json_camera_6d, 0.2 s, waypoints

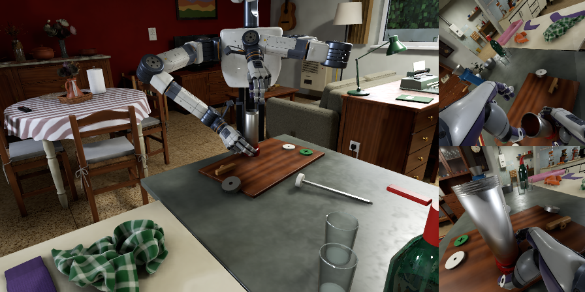R 130 10 1242, 77 56 29, 9 36 -93, 75, tips 15 2 124, 24 91 125, 7 92 125, -10 41 66, -21 38 59. L 137 -187 1136, 3 93 37, -19 -36 91, 70, tips 15 -4 125, 24 -89 126, 6 -89 126, -10 -40 66, -21 -40 59. Base. Camera 519, -4 -93 -37
{"right": {"position": [0.130, 0.010, 1.242], "rotation": [0.626, -0.744, -0.234, 0.087, 0.365, -0.927], "gripper": 0.075, "thumb": [0.015, 0.002, 0.124], "index": [0.024, 0.091, 0.125], "middle": [0.007, 0.092, 0.125], "ring": [-0.010, 0.041, 0.066], "little": [-0.021, 0.038, 0.059]}, "left": {"position": [0.137, -0.187, 1.136], "rotation": [-0.982, 0.098, -0.161, -0.186, -0.361, 0.914], "gripper": 0.070, "thumb": [0.015, -0.004, 0.125], "index": [0.024, -0.089, 0.126], "middle": [0.006, -0.089, 0.126], "ring": [-0.010, -0.040, 0.066], "little": [-0.021, -0.040, 0.059]}, "base": [0.000, 0.000, 0.000]}

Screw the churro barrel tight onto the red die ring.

{"right": {"position": [0.130, 0.014, 1.244], "rotation": [0.634, -0.737, -0.233, 0.088, 0.368, -0.926], "gripper": 0.065, "thumb": [0.015, 0.007, 0.124], "index": [0.024, 0.086, 0.125], "middle": [0.007, 0.087, 0.125], "ring": [-0.010, 0.041, 0.066], "little": [-0.021, 0.039, 0.059]}, "left": {"position": [0.131, -0.189, 1.149], "rotation": [-0.888, 0.204, -0.413, -0.459, -0.321, 0.828], "gripper": 0.070, "thumb": [0.015, -0.005, 0.125], "index": [0.024, -0.089, 0.125], "middle": [0.006, -0.089, 0.126], "ring": [-0.010, -0.041, 0.066], "little": [-0.022, -0.040, 0.059]}, "base": [0.000, 0.000, 0.000]}
